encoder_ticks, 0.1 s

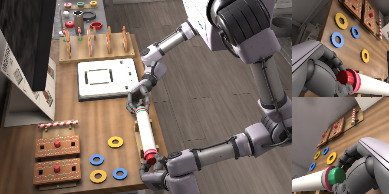R joints -36 25 97 117 -45 -24, 207 -177 916, 0 97 -24, 98 -6 -21, 29, tips 10 25 124, 22 68 125, 5 70 125, -11 40 61, -27 37 55. L joints -29 9 106 68 -64 27, 228 104 916, -23 -95 -20, -77 6 63, 28, tips 20 -26 124, 22 -69 125, 5 -68 125, -11 -40 60, -27 -38 54. Torso joints 651. Base. Camera 459 1032 1926, -17 -77 -61, -98 22 0
1633,2333,3149,3377,1536,1780,29,10,25,124,22,68,125,5,70,125,-11,40,61,-27,37,55,1716,2151,3255,2824,1316,2359,28,20,-26,124,22,-69,125,5,-68,125,-11,-40,60,-27,-38,54,651,0,0,2048

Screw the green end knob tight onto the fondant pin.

1623,2325,3210,3201,1541,2036,13,21,67,105,21,47,118,5,48,116,-11,40,59,-27,37,54,1695,2162,3242,2917,1391,2189,13,19,-66,106,20,-46,118,5,-47,116,-11,-41,58,-27,-39,53,651,0,0,2048
